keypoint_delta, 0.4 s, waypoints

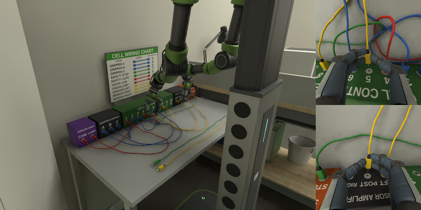R 202 548 1441, -11 99 -5, -59 -10 -80, 8, tips 0 -13 145, 12 13 146, -12 12 147. L -35 547 1197, 5 99 11, -79 11 -61, 8, tips 0 12 144, 12 -13 146, -12 -12 146. Base. Camera 1397, -1 38 93, 100 2 0

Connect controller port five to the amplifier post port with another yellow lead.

R487499514496500492506501505t500503499i500496499m500498499 L487500511505499506493500497t500495498i500504499m500505498 B500500500
